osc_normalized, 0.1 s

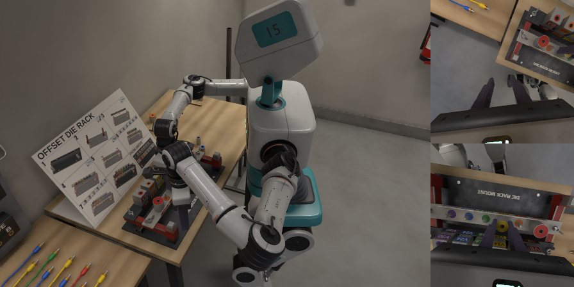R 421 95 96, -1 0 -100, 34 94 0, 31. L 336 335 192, 0 0 -100, 18 -98 0, 47. Base. Camera 198 962 1004, 5 -77 -63, -100 -5 -1

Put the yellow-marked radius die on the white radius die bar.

[0.000, 0.000, -0.008, 0.000, 0.000, 0.000, 0.98, 0.000, 0.000, 0.000, 0.000, 0.000, 0.000, 0.27, 0.000, 0.000, 0.000]
